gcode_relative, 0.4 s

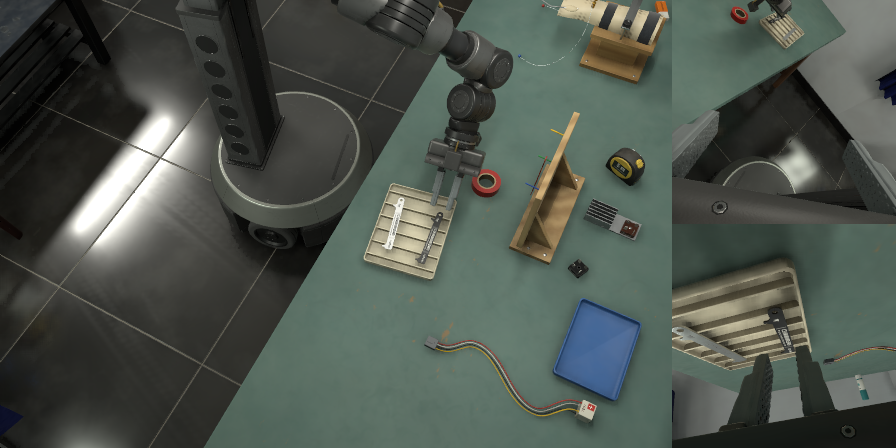R 563 -451 66, -7 -70 -71, 99 -10 0, 22. L 363 155 324, 8 -83 -55, -87 -33 37, 110. Base. Camera 611 -1161 1223, -19 46 -87, 96 28 -6

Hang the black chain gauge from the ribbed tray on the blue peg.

T1 G91 G1 X-5.7 Y-41.4 Z-17.5 A-0.9 B-0.2 C-0.3 S21.9
